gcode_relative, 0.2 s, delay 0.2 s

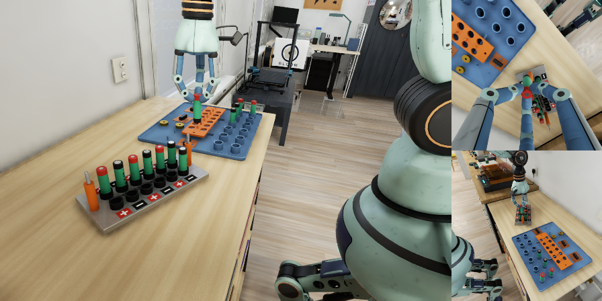R 408 15 182, 0 -1 -100, -31 95 -1, 13, tips 0 -14 146, 12 7 147, -12 7 147. Base. Camera 168 508 353, 28 -83 -49, -93 -35 6

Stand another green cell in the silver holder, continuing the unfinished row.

G91 G1 X4.4 Y32.5 Z-25.7 A0.0 B0.0 C-0.4 S0.1
